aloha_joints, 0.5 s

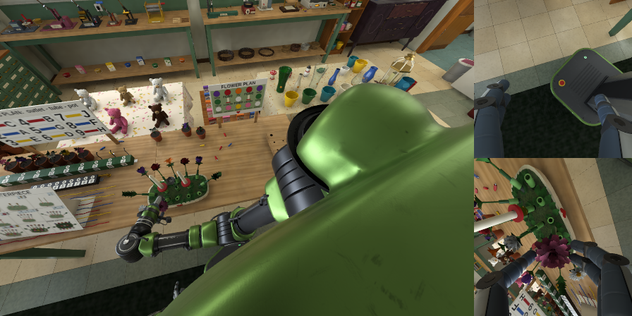R joints -58 18 76 -73 -103 -77, 494 74 1045, 47 -28 -84, -49 71 -51, 51, tips 0 -34 145, 12 35 147, -12 32 147. L joints 67 -13 54 1 -87 -40, 159 230 707, 30 -34 -89, -78 -62 -3, 126, tips 0 75 145, 12 -74 147, -12 -74 147. Torso joints 816. Base. Head -42 57. Camera 99 -60 1811, 40 -35 -85, -67 -75 0
[1.165, -0.229, 0.946, 0.018, -1.518, -0.692, 1.00, 0.000, 0.075, 0.145, 0.012, -0.074, 0.147, -0.012, -0.074, 0.147, -1.007, 0.306, 1.321, -1.268, -1.798, -1.350, 0.40, 0.000, -0.034, 0.145, 0.012, 0.035, 0.147, -0.012, 0.032, 0.147, 0.816, 0.000, 0.000, 0.000, -0.729, 1.000]

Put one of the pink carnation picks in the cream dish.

[1.167, -0.230, 0.948, 0.017, -1.517, -0.693, 1.00, 0.000, 0.075, 0.145, 0.012, -0.074, 0.147, -0.012, -0.074, 0.147, -1.008, 0.415, 1.045, -1.293, -1.681, -1.217, 0.29, 0.000, -0.028, 0.144, 0.012, 0.030, 0.146, -0.012, 0.029, 0.146, 0.816, 0.000, 0.000, 0.000, -0.728, 1.000]
